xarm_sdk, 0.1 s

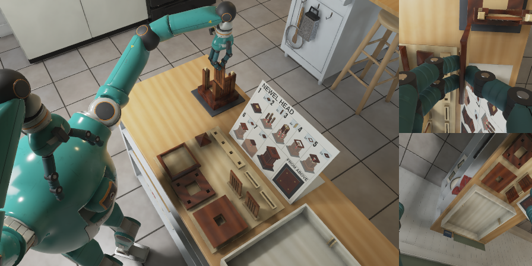R 209 -54 566, 26 0 -96, 0 100 0, 126, tips 0 -75 146, 12 74 147, -12 74 147. L 335 659 314, -3 -3 -100, 62 78 -4, 0, tips 0 6 145, 12 -11 146, -12 -11 147. Base. Camera 599 -312 1194, -21 56 -80, 94 34 0
right.set_servo_cartesian([208.8, -53.8, 565.7, 179.7, 15.2, 179.9])
right.set_gripper_position(850)
right.move_thumb(0.0, -74.9, 145.6)
right.move_index(11.5, 73.6, 146.7)
right.move_middle(-11.5, 73.6, 146.7)
left.set_servo_cartesian([334.9, 659.0, 313.5, -177.5, 0.0, 141.3])
left.set_gripper_position(0)
left.move_thumb(0.0, 5.9, 145.3)
left.move_index(11.5, -11.1, 146.0)
left.move_middle(-11.5, -10.8, 146.8)
base.move(0.0, 0.0, 0.0)

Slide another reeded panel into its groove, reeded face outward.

right.set_servo_cartesian([208.8, -53.9, 565.7, 179.8, 15.2, 179.9])
left.set_servo_cartesian([302.0, 698.0, 321.8, -177.7, 0.0, 141.3])
left.move_thumb(0.0, -18.1, 130.7)
left.move_index(11.5, 7.6, 136.4)
left.move_middle(-11.5, 9.8, 136.8)
base.move(-0.1, 0.1, 0.0)
